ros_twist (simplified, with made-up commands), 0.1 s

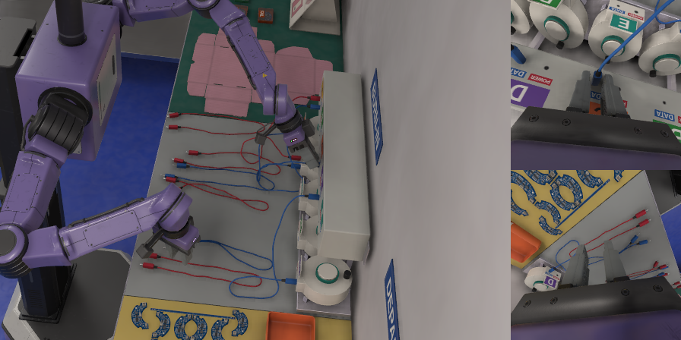R 372 -383 1004, 9 19 -98, -89 46 0, 26. L 670 -25 1013, 57 -11 -81, -1 99 -14, 20. Base. Camera 500 -1442 2329, 1 72 -70, 99 7 9

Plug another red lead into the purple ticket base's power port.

right_twist: {linear: {x: -0.075, y: 0.140, z: -0.116}, angular: {x: 0.12, y: 0.00, z: 1.68}}
right_gripper: {position: 0.026}
left_twist: {linear: {x: -0.039, y: 0.002, z: 0.007}, angular: {x: 0.00, y: 0.00, z: 0.00}}
left_gripper: {position: 0.026}
cmd_vel: {linear: {x: 0.000, y: 0.000}, angular: {z: 0.00}}
